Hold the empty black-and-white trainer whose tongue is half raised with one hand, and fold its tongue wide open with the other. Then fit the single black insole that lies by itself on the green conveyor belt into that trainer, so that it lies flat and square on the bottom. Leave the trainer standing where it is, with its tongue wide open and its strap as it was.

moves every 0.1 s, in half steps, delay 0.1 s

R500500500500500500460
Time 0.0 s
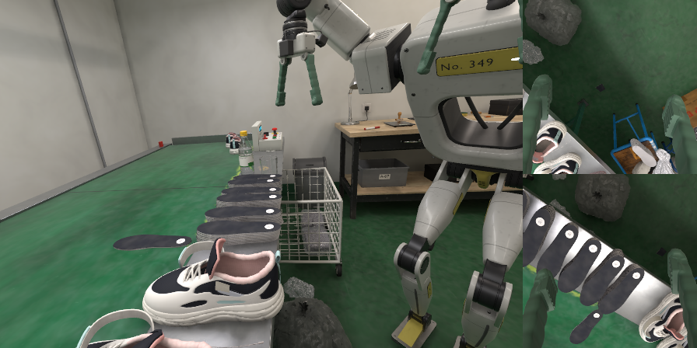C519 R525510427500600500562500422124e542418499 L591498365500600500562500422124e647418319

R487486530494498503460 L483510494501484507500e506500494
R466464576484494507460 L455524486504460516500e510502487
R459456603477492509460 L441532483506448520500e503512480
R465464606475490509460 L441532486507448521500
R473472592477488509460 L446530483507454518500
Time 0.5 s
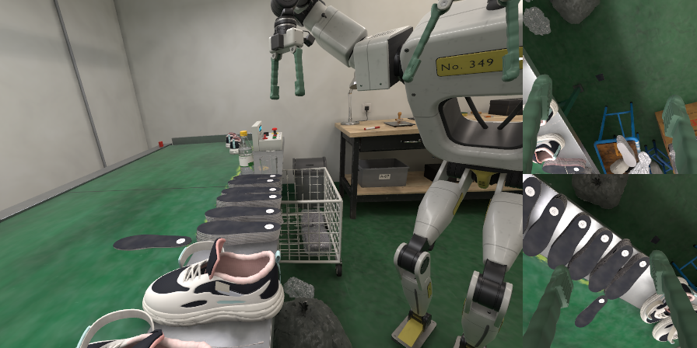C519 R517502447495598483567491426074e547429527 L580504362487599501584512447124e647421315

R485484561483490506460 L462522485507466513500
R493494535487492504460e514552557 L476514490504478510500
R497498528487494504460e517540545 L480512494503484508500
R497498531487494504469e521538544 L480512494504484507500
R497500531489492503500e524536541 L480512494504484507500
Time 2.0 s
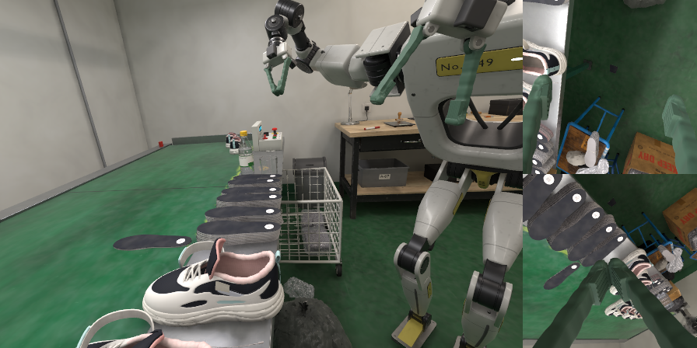C519 R514501467493584446583475450000e560465560 L563514356468595503594533495124e643432307

R501508504487492504500e545504525 L482514493506484506500
R501512499480486509500e561496527 L475518492509480508500
R500518494476482510500e565498528 L467524490511474511500
R500518492475482511500e559500522 L466526489513472513500
R497520480472476514500e540508517 L458532486517466514500
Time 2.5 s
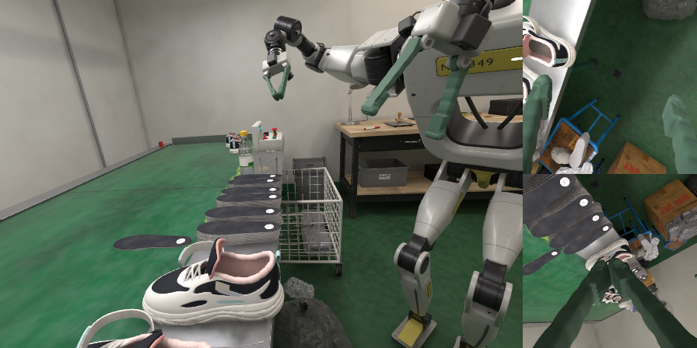C519 R514506466496572430591473467000e576466568 L555520354459591503589540520124e641440303

R494526460466466523500 L445544482523456517500
R490526442472460531500 L435554480528452520500
R484518428482456538500 L432556478531450523500
R479514419492454542500 L433558476534450523500
R476516417496456544500 L435560478537452523500
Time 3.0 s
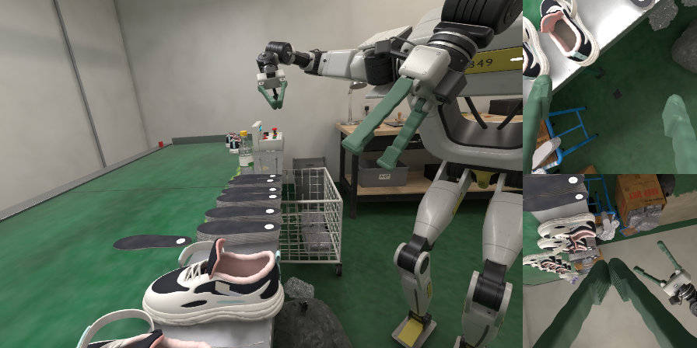C519 R512511452507556418600495505000e571471567 L540532349443582504566542562124e637454297

R474518418497456545500 L433560479540454523500
R472522418499456547500 L433560479541456524500e501596476
R473524417500456548500 L433562479542458523500e503596483
R476524414500456548500 L432564478545460523500
R481524414502458547500 L433568476541466524500
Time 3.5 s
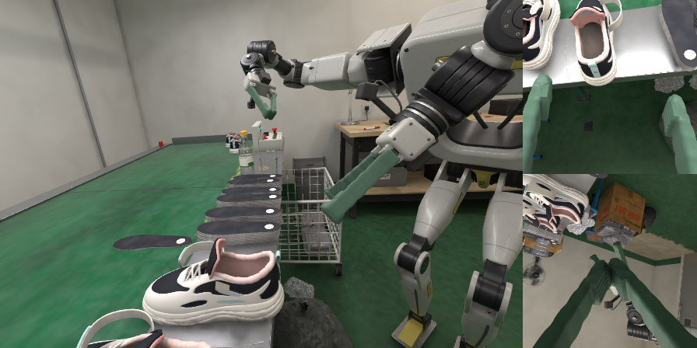C519 R505517429517560422581537545000e542483550 L522549343427568505524519595124e635479292

R487524411500456545500e422528403 L438572478533474524500
R494520412500454545500 L443568480523484523500
R500518412499454547500 L449560483510494521500
R498526425499456547500 L462542487503500517500
R487534445497458548500e472496441 L483520494
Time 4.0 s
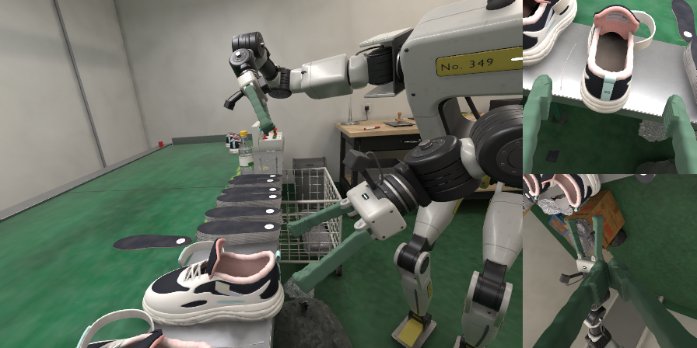C519 R503523405522567429533563570000e522492523 L506568337415552505506500600124e636505294

R480538463499460550500e483488460 L497500500499500504500
R479538470499460550500e487488468
R482538470497458548500 L500500503
R484534465496456547500
R489530463496456547500
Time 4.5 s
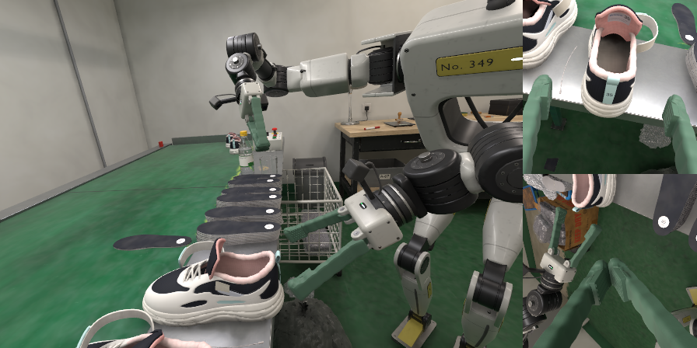C519 R498533394517575436472566570000e516490509 L505569337414550505506500600124e636508294

R493528462496456547500
R494524460494454545500
R494522460496454544500
R494524460496456544500
R494522460497454545500
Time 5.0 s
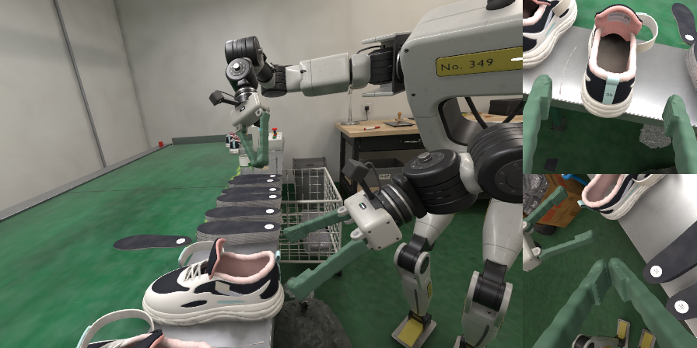C519 R496541383511578439422545543000e514490499 L505569337414550505506500600124e636508295

R494522463497454545500
R493522465497454545500
R487530456502464541500
R477540443507482535500
R479536451507494524500
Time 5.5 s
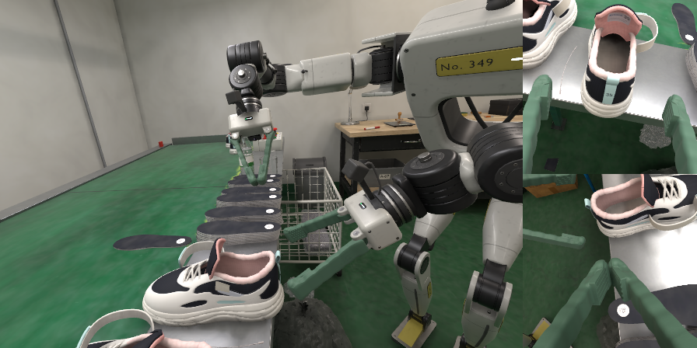C519 R493548372503581441401508507000e512490489 L505569337414550505506500600124e636508294

R489516475503500511500
hold
R500498503
hold
L490514499
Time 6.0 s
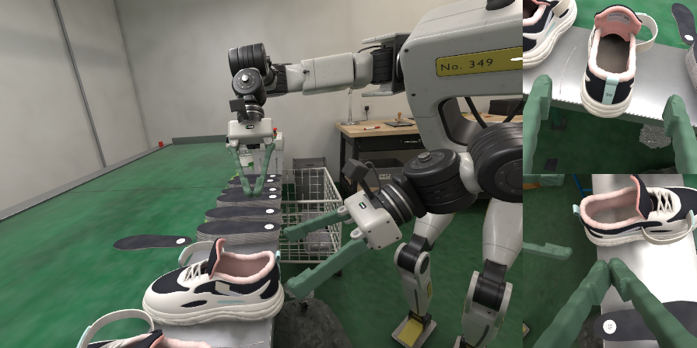C519 R491551367497582443400500506000e511491481 L505569337414550505506500600124e636508294

L475536503
L465550504
L462548504
L465542504
R501500499 L466532503
